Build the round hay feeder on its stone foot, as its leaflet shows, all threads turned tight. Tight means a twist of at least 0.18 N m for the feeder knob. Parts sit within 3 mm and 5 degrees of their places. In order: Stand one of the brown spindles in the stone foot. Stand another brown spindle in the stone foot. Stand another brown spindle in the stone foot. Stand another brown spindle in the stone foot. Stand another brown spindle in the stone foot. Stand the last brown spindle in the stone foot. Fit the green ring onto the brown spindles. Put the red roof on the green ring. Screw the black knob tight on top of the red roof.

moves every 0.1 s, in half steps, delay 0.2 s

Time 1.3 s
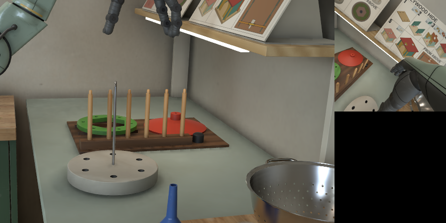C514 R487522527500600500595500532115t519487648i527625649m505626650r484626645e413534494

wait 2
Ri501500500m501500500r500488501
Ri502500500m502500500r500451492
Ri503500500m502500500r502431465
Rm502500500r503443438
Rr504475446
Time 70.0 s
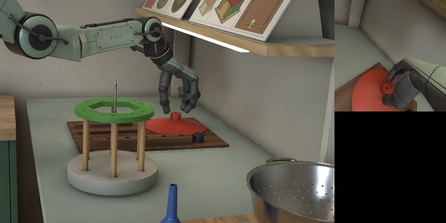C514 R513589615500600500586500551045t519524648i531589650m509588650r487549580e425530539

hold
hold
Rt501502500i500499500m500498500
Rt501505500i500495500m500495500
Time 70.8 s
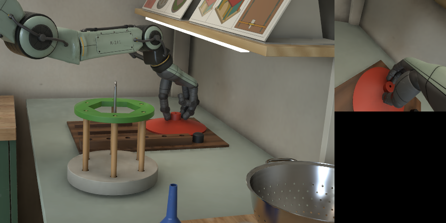C514 R513592616500600500586500551035t520529648i531583650m509583650r487549580e425530539

Rt500503500i500495500m500495500
Rt500504500i500495500m500495500
Rt500499500i500495500m500495500
Ri500495500m500494500
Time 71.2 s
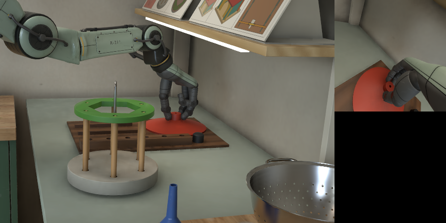C514 R513592616500600500586500551026t520531649i531577650m509577650r487549580e425530539

Rt500504499i499499499m500498499
Rt501513497i499498499m499497498r500500498
Rt501520495i499495498m499495497r500500496
R500502500t501520495i499493498m499493497
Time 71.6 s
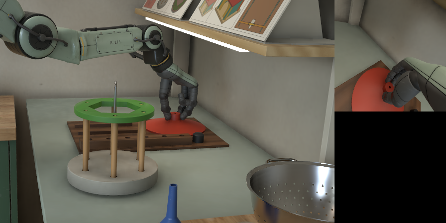C514 R513592615500600500586500551024t520531648i531575650m508574650r487549579e425530539

Ri499492498r500500496
Rr500500497
Rr500500497
Rr500501497
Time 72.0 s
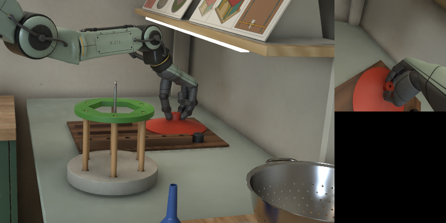C514 R513592615500600500586500551022t520533648i531575650m508574649r487549574e425531539

hold
R500498500r500501497
R500484500
R500466500r500501497
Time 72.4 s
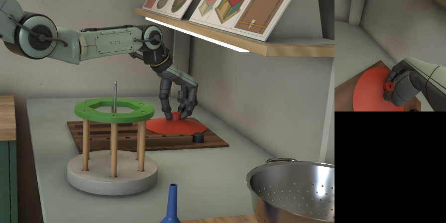C514 R513592615500600500586500551022t520534648i531575650m507574649r487550571e425531539

R501448498
R497438489
R489446468
R481460449500502500500
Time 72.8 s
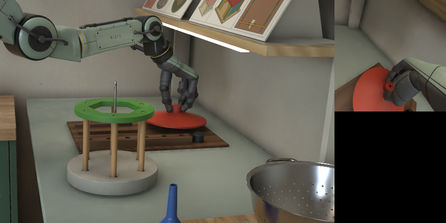C514 R513583614500600500586500551022t520534648i531575650m507574649r487551568e424532539

R475468435
R472462425499502502500
R470460416
R469458412498502501500
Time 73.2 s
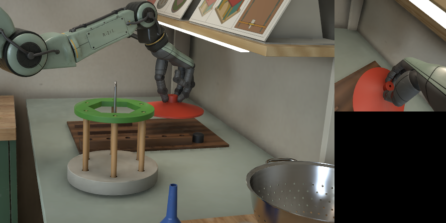C514 R508574601501600501587499550022t520534648i531575650m507574649r487551568e419542530

R467456407498504501500t500516496i498491497r500501499
R467454407
R467454407499502502500
R468456410
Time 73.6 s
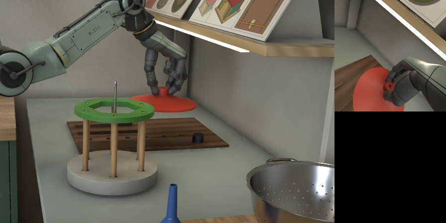C514 R501565581501600501588499548022t519534648i531575650m507574649r487552567e414550520

R471462421498502501500
R479472442
R487482465
hold
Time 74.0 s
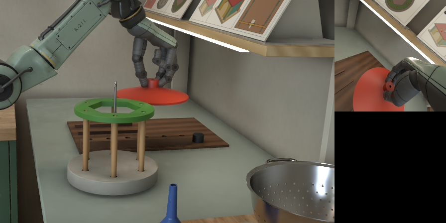C514 R494557565501600501588499547022t519534648i531575650m507574649r487552567e411554513

R501498498
hold
hold
R498496499
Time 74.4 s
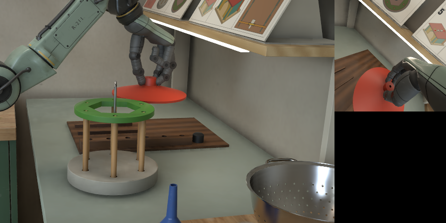C514 R494556563500600500588500547022t519534648i531575650m507574649r487552567e412554513

R498486499e502486501
R500470500e500468500
R500454500e502456501
R498446499e505454504
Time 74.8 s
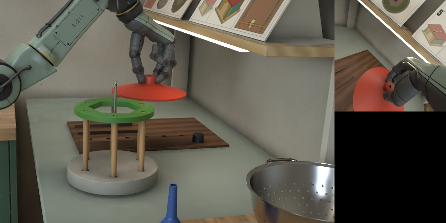C514 R494553563500600500588500547022t519534648i531575650m507574649r487552567e412551513

R498450499e505456504
R500456500e504458501
R502460501e502460501
R500462500e500460500
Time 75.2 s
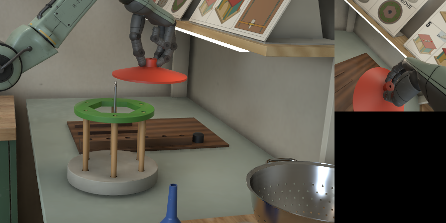C514 R493542563500600500588500547022t519534648i531575650m507574649r487552567e413542513

R500470500e495462496
R500484500e493476496
hold
hold
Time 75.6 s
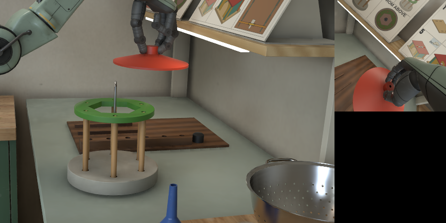C514 R494536563500600500588500547022t519534648i531575650m507574649r487552567e412534513

hold
hold
R492496483500502500500
R485496465
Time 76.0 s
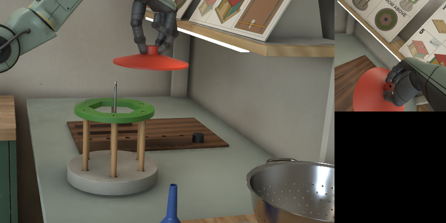C514 R494536563500600500588500547022t519534648i531575650m507574649r487552567e412534513

R477496437500502500500
R471496414500502500500
R466496401499502502500
R463496398499504502500
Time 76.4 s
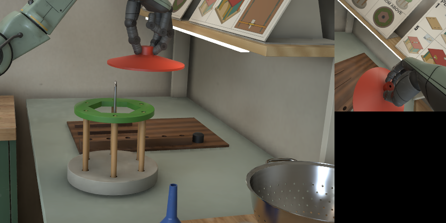C514 R489536550501600500589499545022t519534648i531575650m507574649r487552567e407538506

R463496398
R462496400499502502500
R465496405498502501500
R470498416498504501500
